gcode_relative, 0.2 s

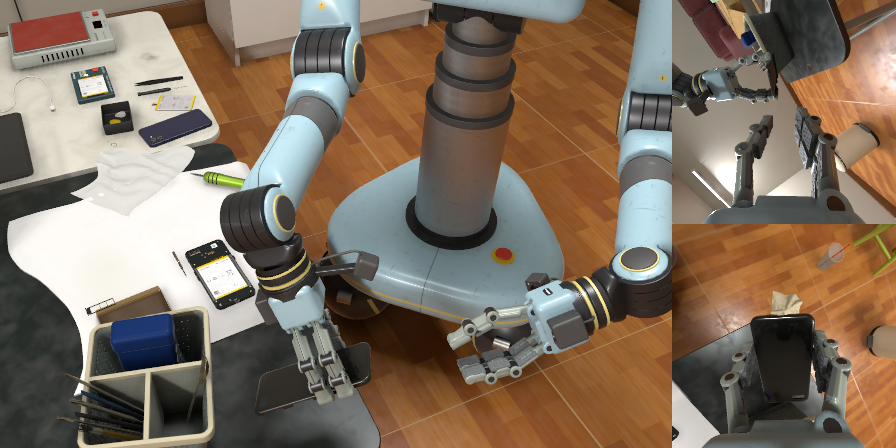R 627 -19 153, 10 45 -89, 91 32 27, 71. L 579 124 195, 54 -77 -33, 25 52 -81, 30. Camera 1068 156 852, -68 -27 -69, -37 93 0

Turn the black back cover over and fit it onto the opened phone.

T1 G91 G1 X-38.6 Y-27.3 Z-2.8 A-0.9 B3.8 C-6.7 S67.8
T2 G91 G1 X-7.3 Y28.0 Z10.3
